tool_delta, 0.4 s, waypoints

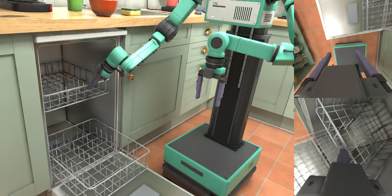R -251 425 1081, -62 77 17, -17 -35 92, 0. L 267 359 860, 0 100 0, -71 0 70, 80. Camera 1006, 3 39 92, 100 -7 0

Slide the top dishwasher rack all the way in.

R488477492505501500500 L500501500500500500500
